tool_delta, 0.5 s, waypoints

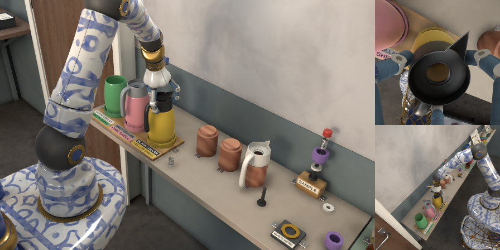R -61 679 1108, 12 98 12, 69 1 -73, 71, tips 0 -44 146, 38 22 146, -37 21 146. Base. Camera 853, 3 57 82, 100 -5 0

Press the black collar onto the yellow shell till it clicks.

R497501516500501500486t500522494i473483491m527484491 B500500500
